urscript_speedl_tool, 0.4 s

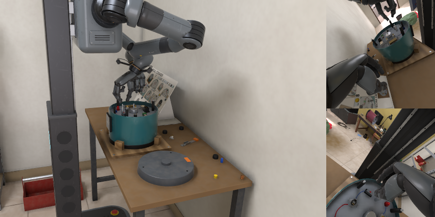R -169 435 1365, 0 100 1, -91 0 -41, 16, tips 17 30 124, 25 65 126, 6 60 123, -13 40 67. L -137 480 1702, 0 100 0, -52 0 85, 22, tips 17 -28 123, 25 -66 124, 6 -66 124, -13 -41 67. Base. Camera 682, 1 33 94, 100 -5 0

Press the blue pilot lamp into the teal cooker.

speedl(in_tool([0.000, 0.000, 0.000, 0.00, 0.00, 0.00]), a=5) # right
rq_move(72) # right
set_thumb([0.004, -0.086, -0.009]) # right
set_index([0.008, 0.079, -0.009]) # right
set_middle([0.000, -0.031, -0.106]) # right
set_ring([0.000, 0.000, 0.000]) # right
speedl(in_tool([0.000, 0.000, 0.000, 0.00, 0.00, 0.00]), a=5) # left
rq_move(196) # left
set_thumb([0.000, 0.000, 0.000]) # left
set_index([0.000, 0.000, 0.000]) # left
set_middle([0.000, 0.000, 0.000]) # left
set_ring([0.000, 0.000, 0.000]) # left
set_base([0.000, 0.000, 0.000])
